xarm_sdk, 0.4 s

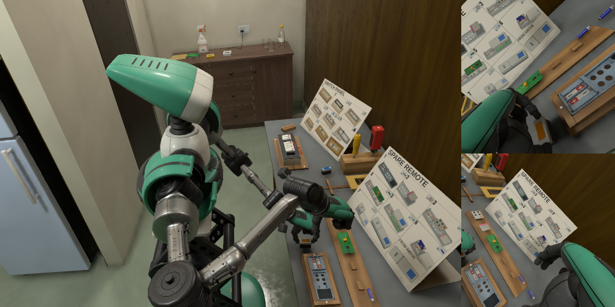R 412 -252 316, 1 0 -100, 91 41 1, 66, tips 16 6 125, 23 87 126, 6 87 126, -10 40 66, -21 39 60. L 392 -61 46, 2 2 -100, -100 5 -2, 24, tips 14 -19 124, 17 -72 125, 6 -44 64, -10 -41 57, -22 -41 52. Base. Camera 213 -852 993, -6 83 -56, 99 0 -10
right.set_servo_cartesian([412.0, -252.3, 316.3, 179.7, 0.2, 114.3])
right.set_gripper_position(585)
right.move_thumb(15.7, 5.8, 124.6)
right.move_index(23.4, 87.0, 125.7)
right.move_middle(6.5, 86.8, 125.7)
right.move_ring(-9.7, 40.4, 65.8)
right.move_little(-21.2, 39.0, 59.5)
left.set_servo_cartesian([392.2, -61.0, 46.3, -179.0, 1.0, -92.7])
left.set_gripper_position(214)
left.move_thumb(14.4, -18.9, 124.3)
left.move_index(16.6, -72.5, 125.4)
left.move_middle(6.3, -43.7, 64.0)
left.move_ring(-9.6, -40.8, 57.3)
left.move_little(-21.6, -40.8, 51.8)
base.move(0.0, 0.0, 0.0)

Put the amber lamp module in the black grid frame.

right.set_servo_cartesian([411.9, -252.1, 316.4, 179.7, 0.2, 114.3])
right.set_gripper_position(588)
right.move_thumb(16.2, 5.9, 124.6)
right.move_index(23.3, 87.4, 125.7)
right.move_middle(6.4, 87.0, 125.7)
right.move_ring(-9.8, 40.3, 65.5)
right.move_little(-21.0, 39.0, 59.6)
left.set_servo_cartesian([392.4, -60.0, 117.9, -179.0, 1.0, -92.7])
left.set_gripper_position(85)
left.move_thumb(17.5, -48.2, 116.3)
left.move_index(19.3, -43.7, 116.3)
left.move_middle(6.3, -45.0, 62.8)
left.move_ring(-10.1, -42.1, 56.4)
left.move_little(-21.5, -41.5, 50.9)
base.move(0.0, 0.1, 0.0)
